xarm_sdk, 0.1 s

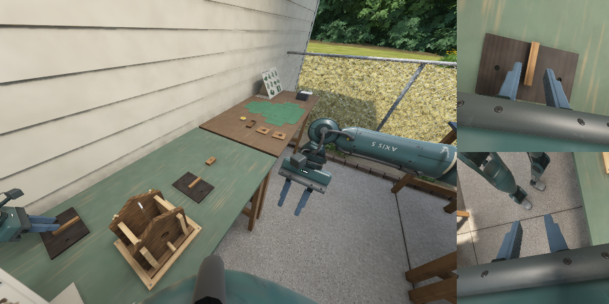R 333 -192 224, -38 33 -86, 65 76 0, 34. L 436 591 59, 39 -32 -86, -65 -76 -1, 34. Base. Head -5 38. Camera 115 -8 591, 78 -7 -62, -9 -100 0
right.set_servo_cartesian([333.3, -192.0, 223.8, -179.8, -30.3, 139.0])
right.set_gripper_position(264)
left.set_servo_cartesian([435.6, 591.0, 59.2, -179.6, -30.2, -40.6])
left.set_gripper_position(264)
base.move(0.0, 0.0, 0.0)
head.move(-5.0, 38.1)

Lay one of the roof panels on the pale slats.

right.set_servo_cartesian([333.4, -192.0, 224.1, -179.8, -30.3, 139.0])
left.set_servo_cartesian([436.2, 592.0, 36.7, -179.6, -30.2, -40.6])
